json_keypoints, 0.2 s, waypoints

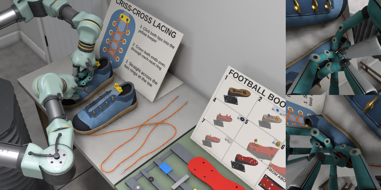R 463 68 88, 37 65 -66, -70 -28 -66, 17, tips 0 24 115, 11 6 146, -11 6 146. L 476 81 92, -32 -12 -94, -75 -58 33, 10, tips 0 -28 102, 5 1 143, -6 1 143. Base. Camera 461 -954 1000, 18 69 -70, 97 -26 0
{"right": {"points": [419.2, -10.5, 167.5, 476.4, 73.0, 100.3, 450.5, 62.7, 75.7], "thumb": [0.0, 24.3, 114.8], "index": [11.2, 5.6, 145.7], "middle": [-11.3, 6.3, 146.3]}, "left": {"points": [513.8, 95.7, 204.6, 464.8, 72.1, 96.6, 487.2, 89.5, 86.8], "thumb": [0.0, -28.0, 102.3], "index": [5.0, 1.0, 143.1], "middle": [-5.8, 1.4, 143.3]}, "base": [0.0, 0.0, 0.000]}

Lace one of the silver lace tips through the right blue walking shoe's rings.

{"right": {"points": [400.7, -26.2, 182.4, 457.7, 56.6, 114.3, 431.9, 46.2, 90.0], "thumb": [0.0, 24.3, 115.2], "index": [11.4, 6.4, 146.5], "middle": [-11.8, 6.5, 146.8]}, "left": {"points": [513.6, 95.3, 205.3, 461.8, 70.5, 98.4, 489.7, 91.7, 86.4], "thumb": [0.0, -27.9, 102.3], "index": [-10.9, 4.6, 132.9], "middle": [10.2, 1.9, 134.1]}, "base": [0.1, 0.8, 0.000]}
